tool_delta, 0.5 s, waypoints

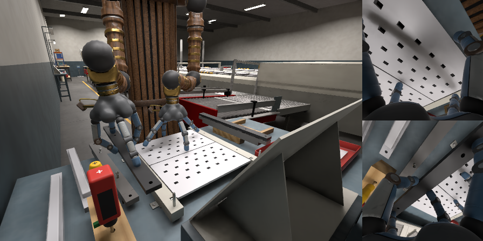R -195 269 506, 9 99 6, 82 -11 55, 34, tips 0 -26 178, 134 0 166, 0 27 178, -134 0 167. L -35 360 742, 2 100 -4, -56 4 83, 186, tips 0 103 180, 146 0 157, 0 -103 180, -144 0 159. Base. Camera 420, 0 33 94, 100 0 0

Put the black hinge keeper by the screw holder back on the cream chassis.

R500500499500500500485t500523487i493500505m500469481r508500505 L493501442500500504465t500485499i500500500m500522499r499500499 B500500500
